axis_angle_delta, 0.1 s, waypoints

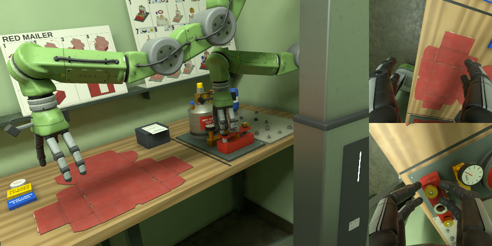R 215 204 97, 0 0 -100, 97 -23 0, 32, tips 18 -24 146, 18 24 146, -18 24 146, -18 -24 146. L 73 764 179, 0 0 -100, 92 40 0, 126, tips 18 74 147, 18 -74 147, -18 -74 147, -18 74 147. Base. Camera -633 701 458, 88 -35 -31, -41 -91 -12

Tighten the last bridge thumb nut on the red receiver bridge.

right position: 0.0 0.0 -0.5; rotation: 0.00 0.00 1.00 35.4; gripper: 3.3; thumb: 0.0 0.0 0.0; index: 0.0 0.0 0.0; middle: 0.0 0.0 0.0; ring: 0.0 0.0 0.0
left position: 0.0 0.0 0.0; rotation: -0.61 0.51 -0.61 0.3
base: 0.1 0.0 0.0
